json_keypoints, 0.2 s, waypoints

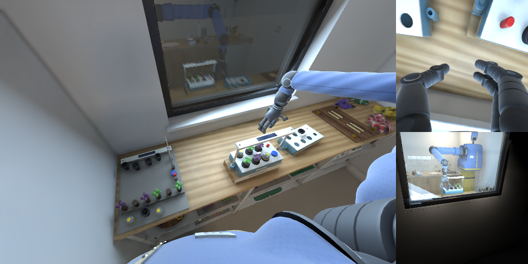R 699 -643 180, 1 -1 -100, -31 95 -2, 55, tips 0 -40 177, 15 38 178, -15 38 178. Base. Camera 134 -27 884, 66 -14 -74, -21 -98 -1
{"arm": {"points": [697.7, -641.7, 300.2, 710.3, -679.1, 180.8, 687.2, -607.6, 179.6], "thumb": [0.0, -39.8, 176.8], "index": [15.2, 37.9, 178.1], "middle": [-15.2, 38.0, 178.3]}, "base": [0.0, 0.0, 0.000]}

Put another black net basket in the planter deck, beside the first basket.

{"arm": {"points": [699.7, -576.7, 310.4, 714.3, -611.9, 190.5, 685.4, -542.0, 190.3], "thumb": [0.0, -39.7, 177.2], "index": [15.2, 38.5, 178.2], "middle": [-15.2, 37.7, 178.2]}}
